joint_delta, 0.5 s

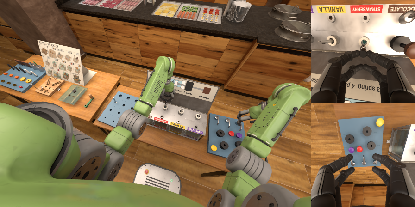R joints 24 -3 70 50 112 157 0, 494 -381 235, 0 0 -100, 4 100 0, 46, tips 18 -31 147, 18 31 146, -18 31 146, -18 -31 146. L joints -11 5 62 45 131 142 45, 554 78 211, 0 -11 -99, 4 99 -11, 13, tips 18 14 146, 18 -14 146, -18 -6 143, -18 6 143. Torso joints 781. Base. Camera 102 17 835, 52 16 -84, 28 -96 0

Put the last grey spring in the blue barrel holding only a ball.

R500501499500500499501501t500500500i500501500m500501500r500499500 L557451489561605494481488t500489496i500517493m500506496r500493496 B500500500
